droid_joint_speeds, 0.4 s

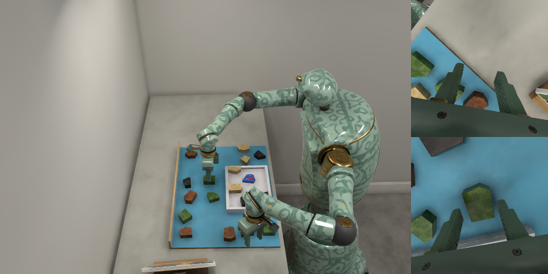R joints 104 -4 -99 55 -114 102 30, 575 35 53, 0 0 -100, -5 -100 0, 51. L joints 111 85 -94 114 133 -118 12, 409 438 105, 0 0 -100, 83 56 0, 46. Torso joints 257. Base. Camera 518 1443 1379, 4 -78 -62, -100 -2 -4

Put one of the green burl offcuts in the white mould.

[-0.06, -0.01, -0.01, -0.03, -0.02, -0.06, 0.02, 0.54, 0.00, 0.00, 0.00, 0.00, 0.00, 0.00, 0.00, 0.59, 0.000, 0.000, 0.000, 0.000]
